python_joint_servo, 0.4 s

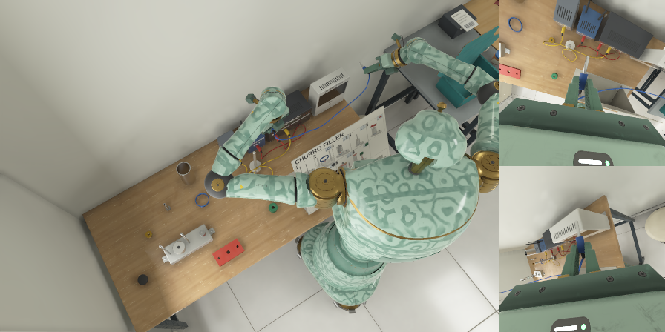R joints 85 31 -84 80 119 -61 45, 576 -47 258, 20 64 -75, 30 -76 -57, 12. L joints 89 86 -58 132 154 -136 133, 309 371 371, 11 1 -99, 56 -83 5, 12. Torso joints 428. Base. Camera -342 442 1624, 38 1 -92, -9 -99 -5
right.servo_j([1.479, 0.538, -1.474, 1.392, 2.075, -1.064, 0.777])
right.gripper.move(0.012)
left.servo_j([1.556, 1.499, -1.019, 2.299, 2.686, -2.366, 2.313])
left.gripper.move(0.012)
torso.move(0.428)
base.move(0.000, 0.000, 0.000)

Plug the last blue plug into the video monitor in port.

right.servo_j([1.293, 0.560, -1.496, 1.488, 1.851, -0.845, 0.709])
right.gripper.move(0.000)
left.servo_j([1.351, 1.553, -1.120, 2.370, 2.406, -2.035, 2.027])
left.gripper.move(0.000)
